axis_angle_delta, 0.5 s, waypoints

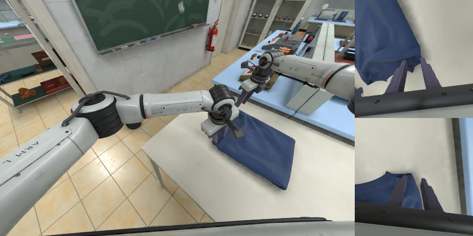R 642 -391 890, 17 -2 -98, 42 -90 9, 36. L 429 -206 883, 13 -28 -95, -43 85 -31, 35. Base. Head -3 48. Camera 149 -4 1333, 67 -4 -74, -5 -100 0

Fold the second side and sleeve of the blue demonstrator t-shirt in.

right position: 0.1 -0.1 -0.7; rotation: 0.07 0.10 0.99 19.9
left position: -0.2 0.4 -0.8; rotation: -0.10 0.23 0.97 17.0
base: 0.0 0.0 0.0
